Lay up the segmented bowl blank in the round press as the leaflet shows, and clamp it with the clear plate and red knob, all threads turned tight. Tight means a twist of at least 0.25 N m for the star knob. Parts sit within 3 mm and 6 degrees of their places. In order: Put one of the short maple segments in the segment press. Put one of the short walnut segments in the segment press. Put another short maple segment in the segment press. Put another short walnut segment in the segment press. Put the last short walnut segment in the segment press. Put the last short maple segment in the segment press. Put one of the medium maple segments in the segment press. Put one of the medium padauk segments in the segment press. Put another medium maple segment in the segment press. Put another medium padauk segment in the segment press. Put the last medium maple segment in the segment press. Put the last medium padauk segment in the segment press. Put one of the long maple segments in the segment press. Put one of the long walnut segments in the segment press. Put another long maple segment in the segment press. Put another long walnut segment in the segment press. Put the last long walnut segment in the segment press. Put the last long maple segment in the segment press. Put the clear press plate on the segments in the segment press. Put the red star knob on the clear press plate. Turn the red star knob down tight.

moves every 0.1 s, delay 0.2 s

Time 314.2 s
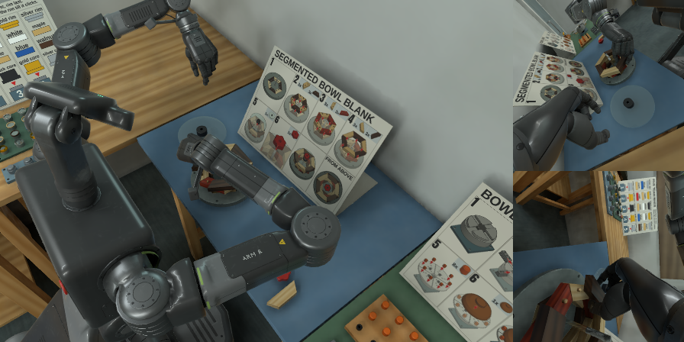C552 R461716426525584549409503541019t515523624i515571625m507543569r490540560l478540555e528674341 L458693489499600501442499581021t515479624i515427625m506456574r490460566l479461559e378659479

Rm500500502r500500502
Rm500501502r500500502l500500502
Rr500500502
Rr500500502
Rr500500502
hold
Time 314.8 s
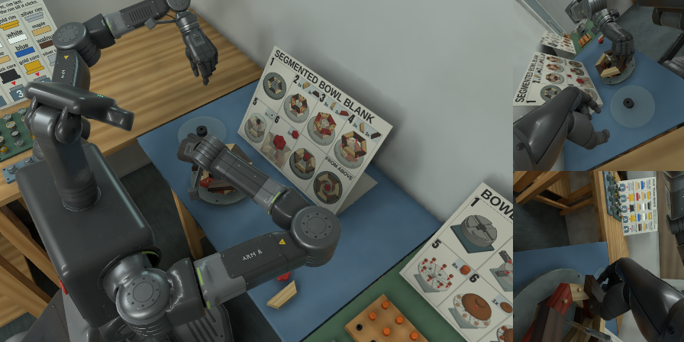C552 R461716426525584549409503541020t515523624i515571625m506544574r490540564l479539559e528674341 L458693489499600501442499581021t515479624i515427625m507456574r490460566l479461559e378658479

R500499498
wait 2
Rt500499500i500501500
hold
R499497499
R499493499
R499488499
R497480500
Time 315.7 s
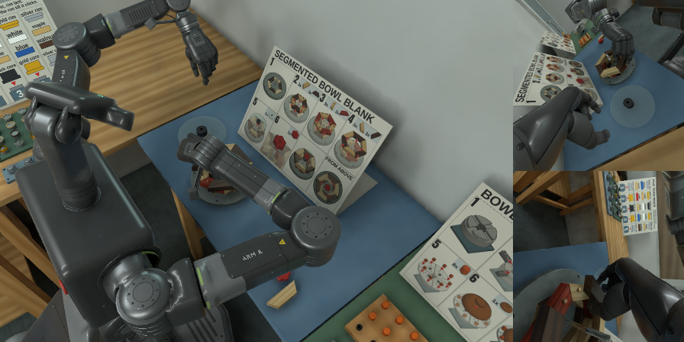C552 R461716426525584549409503541021t515522624i515572625m506544574r490540566l479539559e528674341 L458693489499600501442499581021t515479624i515427625m507456574r490460566l479461559e378659479

R495472501
R492464501
R492460498499501500500
R501470485498503501500
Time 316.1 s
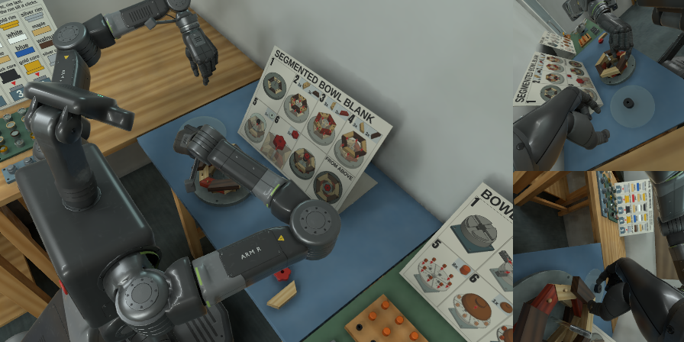C552 R459707427525584549409503541021t515522624i515572625m506544574r490540566l479539559e527669342 L458693489499600501442499581021t515479624i515427625m506456574r490460566l479461559e378658479

R512484470496505502500
R521498460495506503500e513497463
R525503458495506503500
R526505457495506503500
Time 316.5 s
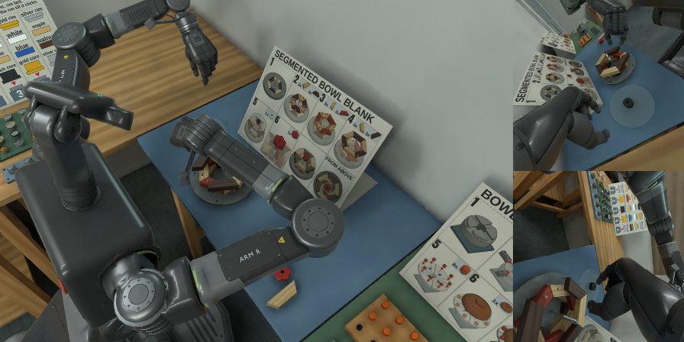C552 R460697421526585545411503545021t515522624i515572625m506544574r490540566l479539559e528662339 L457693489499600500442499581021t515479624i515427625m506456574r490460566l479461559e378658479

R525504458494506503500
R524505459494506503500
R524505460495506503500e502505451
R524505460495506503500
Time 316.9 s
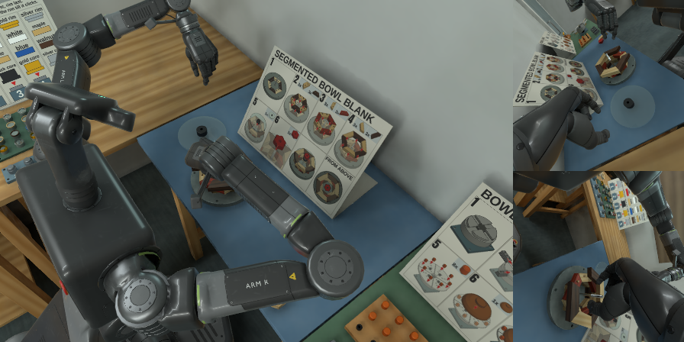C552 R472699402525590535415503553021t515522624i515572625m506544574r490540566l479539559e533664319 L458693489499600501442499581021t515479624i515427625m507456574r490460566l479461559e378659479

R524504461495505503500
R523505461495505503500
R523505460495506503500
R523504459495506504500
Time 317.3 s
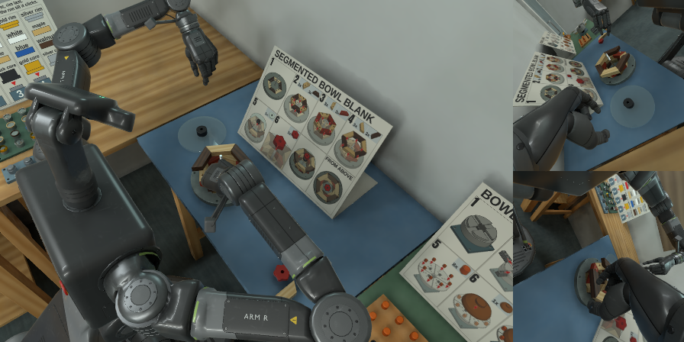C552 R483701385524593527420503559021t515522624i515572625m506544574r490540566l479539559e533667298 L458693489499600501442499581021t515479624i515427625m506456574r490460566l479461559e378659479

R524503458495506504500e479505447
R524504459495506503500
R524506460495506503500
R525507461495506504500
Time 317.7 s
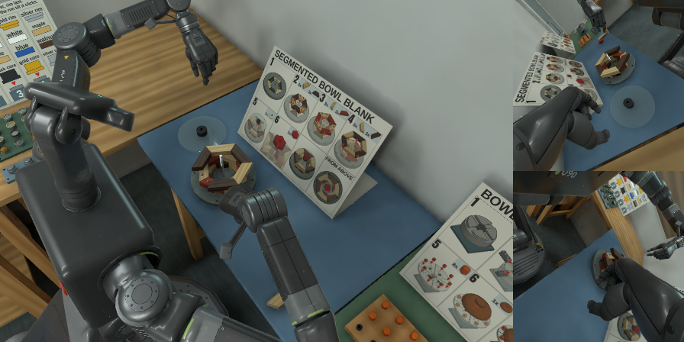C552 R492703370521596520424503565021t515522624i515572625m506544574r490540566l479539559e527671275 L458693489499600500442499581021t515479624i515427625m506456574r490460566l479461559e378659479

R526505461496506504500
R526504461496506504500
R525505462496506504500
R523507463496505504500
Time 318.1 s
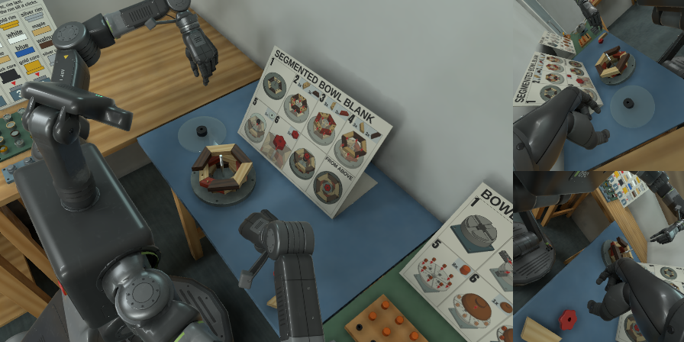C552 R504706351517598512431503572021t515522624i515572625m506544574r490540566l479539559e516672257 L458693488499600501442499581021t515479624i515427625m506456574r490460566l479461559e378658479

R521510465496505504500
R516516473497504503500
R510522482497503502500e488504491
R505523491
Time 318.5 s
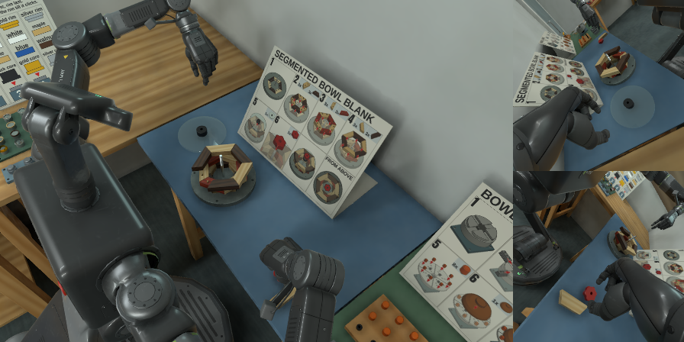C552 R512709338512599506436503577021t515522624i515572625m506544574r490540566l479539559e504672245 L458693488499600501442499581021t515479624i515427625m506456574r490460566l479461559e378658479

R502521496
R501514499
R500510499
hold
